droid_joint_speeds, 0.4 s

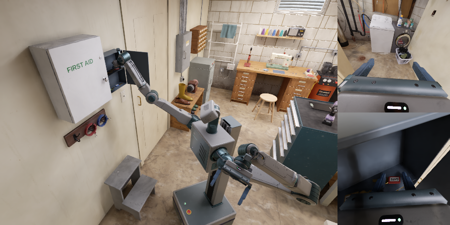R joints 123 23 29 -48 -96 15, 596 -688 1531, 28 -77 -57, -94 -34 0, 46. L joints 56 121 127 89 -81 -120, 328 515 1378, 81 45 -38, 52 -84 11, 110. Torso joints 631. Camera 694 828 2051, -29 -78 -56, -94 35 0

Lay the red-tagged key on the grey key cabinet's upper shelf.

[-0.29, -0.05, 0.83, 0.04, -0.23, -0.37, 0.59, -0.01, 0.00, 0.00, 0.00, 0.01, 0.00, 0.00, 0.000]
